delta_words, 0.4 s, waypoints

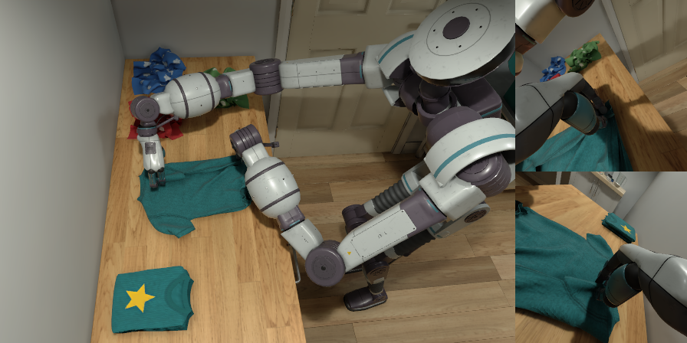R -279 1179 873, 0 100 0, 12 0 -99, 8, tips 21 44 152, 30 71 155, 6 73 154. L 13 1182 980, 0 100 -1, 21 -1 -98, 5, tips 21 -46 152, 31 -72 154, 6 -72 154. Base. Camera 2019, 4 79 61, 100 -5 0

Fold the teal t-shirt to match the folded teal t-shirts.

R right 3 near 14 open 29t500485501i500516499m500514501 L right 3 near 13 tipaway 0 open 31t500517501i499485500m500485501
